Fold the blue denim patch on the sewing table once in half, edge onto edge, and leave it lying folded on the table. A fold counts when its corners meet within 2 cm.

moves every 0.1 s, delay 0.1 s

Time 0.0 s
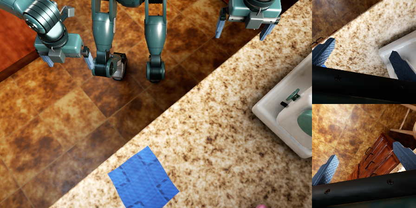C569 R438672348500600500600500494110e376629391 L559648356500600500600500493110e583610425

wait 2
L503503501
L506506504498501501500
L509510506497502502500
L511514508496502503500
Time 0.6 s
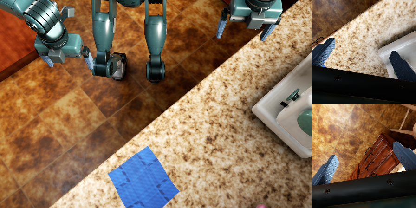C569 R438672348500600500600500494110e376629391 L560650357499600498600501492110e585611427

L511519508495503504500e521530512
L510522508494504504500e523538514
L506524508492505504500
L501524506491506505500
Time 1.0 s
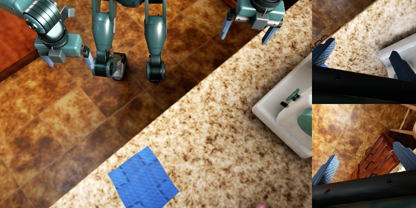C569 R438672348500600500600500494110e376629391 L565659361493599490599506487110e593623432

L496524504490506505500
L491523502489506505500
L486520500489507505500
L483516499489507505500
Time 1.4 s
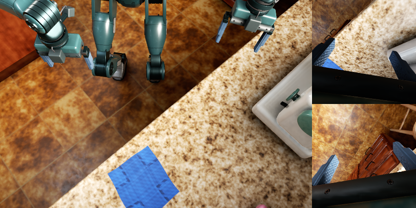C569 R438672348500600500600500494110e376629391 L562669362483596476597511476110e600644437

L482511498489506504500
L483508497490505504500e498535497
L485505497492505503500e497529495
L489503498494504502500e497521496
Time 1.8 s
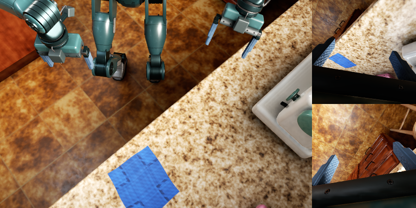C569 R438672348500600500600500494110e376629391 L554673361475589463593513466110e601662436

L493501499497502502500
L497500500499500501500
hold
L500500500500500500500
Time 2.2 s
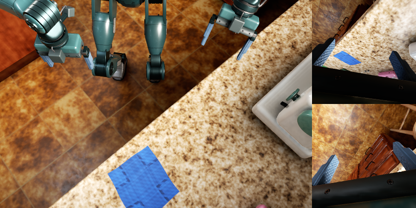C569 R438672348500600500600500494110e376629391 L552674361472587460592513463110e600668435

hold
L499501499499500500497
L490507494495502502500
L480513488491504503495
L470517480488506504500
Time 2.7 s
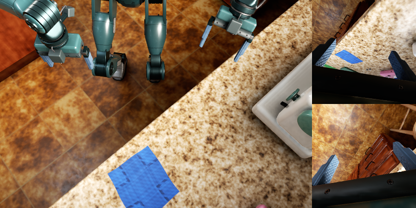C569 R438672348500600500600500494110e376629391 L547677358469584455591512460102e599672435

L464518474487507505495
L463517469488506505500e498505489
L466515466489505504494e490519475
L467512463490504503500e481531463
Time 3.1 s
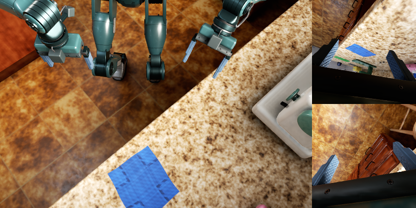C569 R438672348500600500600500494110e376629391 L532684346459573445586510450091e597676429

L467510460492503502495e475533457
L468508458495502500500
L470507457497501499495
L471506456499500498500
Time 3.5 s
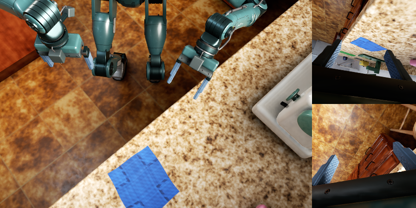C569 R438672348500600500600500494110e376629391 L518688329456568441584507446081e585688410

L473505456501499497495
L475503455504498496500
L476503454506497495495
L478502454508496494500
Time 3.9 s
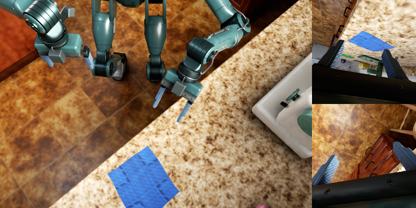C569 R438672348500600500600500494110e376629391 L506690310462573444585504448071e567688391

L479501454510495493500
L481500457511495492500
L483500461512494492500
L486499467511494493500
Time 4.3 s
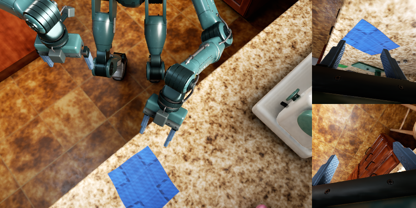C569 R438672348500600500600500494110e376629391 L497691292474585454589502454071e546676375

L490499474509495493500
L494499484506497495500
L498499494503498498500
hold
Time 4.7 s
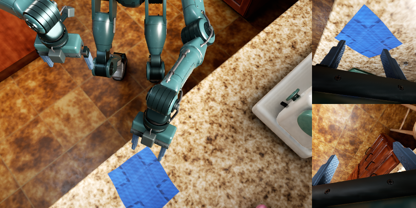C569 R438672348500600500600500494110e376629391 L493691284483591462591500459071e532665370

hold
L499508490498502501500
L498518481495504502500
L497528478494505503500
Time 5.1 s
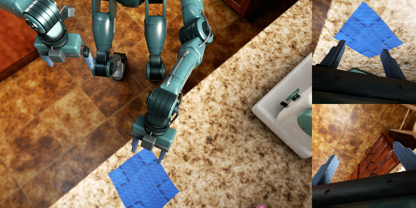C569 R438672348500600500600500494110e376629391 L493694280480589459590500456071e530666370

L498534480494506503500
L498534485495505503500
L499530491496503502500
L499524496
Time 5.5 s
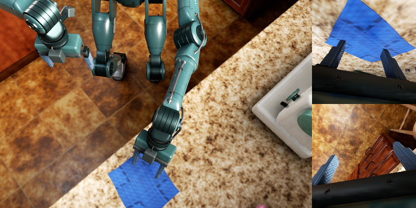C569 R438672348500600500600500494110e376629391 L492708274473585455587500450071e527670371

L500518499
L500510500
hold
L501504500500500500497
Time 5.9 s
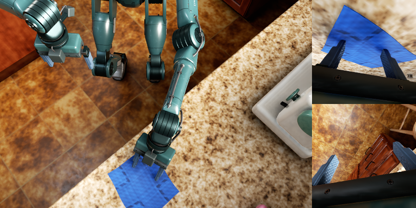C569 R438672348500600500600500494110e376629391 L492712274473585454586500450071e527672371

L501504500500500500508
L501504500501500500500
hold
hold
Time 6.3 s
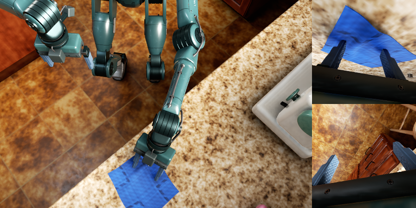C569 R438672348500600500600500494110e376629391 L492712274473584454586500449069e527672371

hold
L508503507501496500500
L516503515501491500500
L525503522501487500500
L530503527501484500500
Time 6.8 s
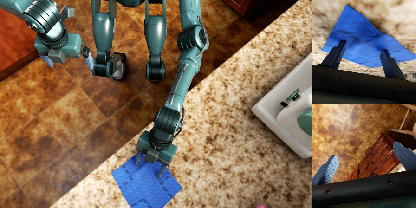C569 R438672348500600500600500494110e376629391 L496712277477584451590500457069e537680374

L533503530501482500500e541520519
L533503530501482500500
L532503529501483500500
L531503527502483500500
